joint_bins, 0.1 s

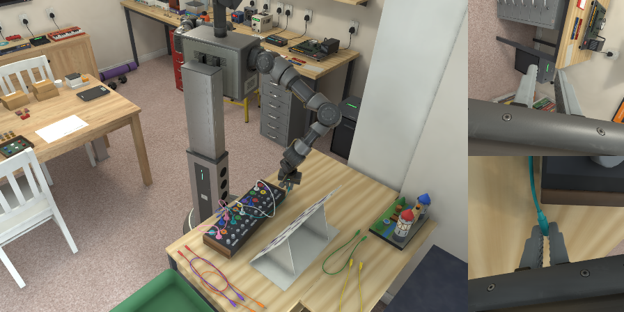R joints -19 70 -112 100 59 -18 57, -63 -486 837, 25 6 -97, -24 97 0, 10. L joints 83 41 -89 112 -61 -51 45, 639 226 1158, 76 -5 -64, 63 -19 76, 25. Torso joints 925. Base. Camera -1340 -1031 2115, 65 45 -62, 56 -83 -2

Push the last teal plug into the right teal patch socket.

134 133 127 131 119 133 109 0 128 128 128 128 128 128 128 57 128 128 128 128
